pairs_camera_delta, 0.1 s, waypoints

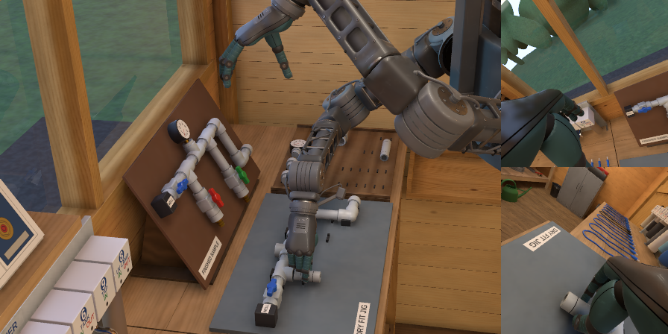R 130 244 1794, 5 88 47, -23 47 -85, 9, tips 16 30 124, 16 64 125, 7 44 63, -10 42 56. L 13 -176 1494, 5 88 47, 99 -9 6, 96, tips 15 12 123, 21 -106 124, 4 -106 125, -13 -107 122. Base. Camera 1107, -5 -88 -47

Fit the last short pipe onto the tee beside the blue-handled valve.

R: position x=-4 y=+0 z=+1 rotation rx=-0.3 ry=-0.7 rz=-0.1 grip=-9 thumb thumb_x=+1 thumb_y=+14 thumb_z=-4 index index_x=+2 index_y=-13 index_z=-4 middle middle_x=+0 middle_y=+0 middle_z=+0 ring ring_x=+0 ring_y=-1 ring_z=+1 | L: position x=+0 y=+0 z=+0 | base forward=+0 left=+0 turn_left=+0.0
